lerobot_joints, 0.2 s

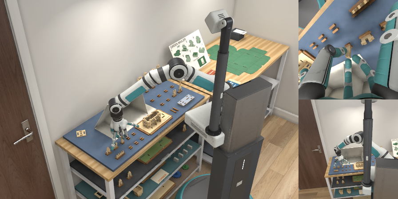R joints -65 50 76 -5 59 51, 339 560 82, 4 -11 -99, 96 30 0, 21, tips 0 -18 147, 112 -36 130, 11 15 147, -11 15 147, -113 -37 129. Torso joints 697. Base. Camera -1073 1237 1461, 69 -43 -58, -54 -84 -1
{"j1.pos": -65.3, "j2.pos": 49.9, "j3.pos": 76.4, "j4.pos": -5.3, "j5.pos": 58.8, "j6.pos": 51.0, "grip.pos": 13, "thumb_x.pos": 0.0, "thumb_y.pos": -18.1, "thumb_z.pos": 146.6, "index_x.pos": 111.5, "index_y.pos": -36.5, "index_z.pos": 130.4, "middle_x.pos": 10.8, "middle_y.pos": 14.7, "middle_z.pos": 146.8, "ring_x.pos": -10.7, "ring_y.pos": 15.1, "ring_z.pos": 146.6, "little_x.pos": -113.0, "little_y.pos": -36.9, "little_z.pos": 128.8, "t1.pos": 696.7, "forward.pos": 0.0, "left.pos": 0.0, "turn_left.pos": 0.0}

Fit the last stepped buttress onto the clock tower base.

{"j1.pos": -65.3, "j2.pos": 50.3, "j3.pos": 76.6, "j4.pos": -5.4, "j5.pos": 58.1, "j6.pos": 51.1, "grip.pos": 13, "thumb_x.pos": 0.0, "thumb_y.pos": -18.0, "thumb_z.pos": 146.7, "index_x.pos": 112.6, "index_y.pos": -36.9, "index_z.pos": 129.6, "middle_x.pos": 10.8, "middle_y.pos": 14.5, "middle_z.pos": 146.8, "ring_x.pos": -10.8, "ring_y.pos": 15.1, "ring_z.pos": 146.6, "little_x.pos": -113.3, "little_y.pos": -36.8, "little_z.pos": 128.3, "t1.pos": 696.7, "forward.pos": 0.0, "left.pos": 0.0, "turn_left.pos": 0.0}
